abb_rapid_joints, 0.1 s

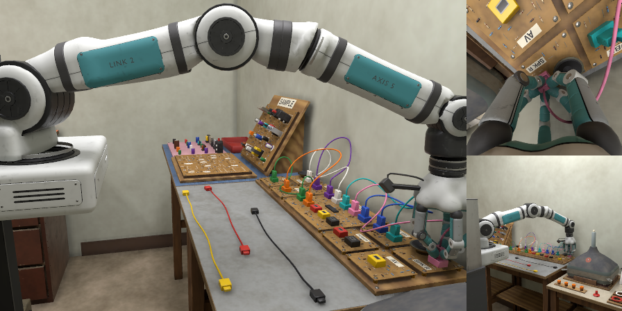R joints 15 68 45 0 64 -14, 769 -192 49, 3 -1 -100, 100 -2 4, 6, tips 0 -11 144, 14 0 140, 5 10 140, -5 10 141, -14 -1 141. Torso joints 623. Base. Camera 237 -723 373, 24 95 -22, 97 -25 0
MoveAbsJ [15.3,68.3,45.3,0.2,64.5,-14.1], vmax, fine, tool0;
g_MoveTo 5.9;
Set_thumb [0.0,-10.8,144.1];
Set_index [14.1,-0.3,140.4];
Set_middle [5.3,9.8,140.1];
Set_ring [-5.3,9.6,140.5];
Set_little [-14.4,-1.0,140.7];
Set_torso [622.8];
Set_base [0.0,0.0,0.0];

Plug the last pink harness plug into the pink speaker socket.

MoveAbsJ [15.3,70.7,44.3,0.1,63.9,-14.1], vmax, fine, tool0;
g_MoveTo 28.7;
Set_thumb [0.0,20.0,117.1];
Set_index [-21.1,6.7,108.3];
Set_middle [-13.4,-18.8,108.6];
Set_ring [13.9,-19.1,107.2];
Set_little [21.7,5.4,108.3];
Set_torso [621.2];
Set_base [0.2,0.1,0.0];
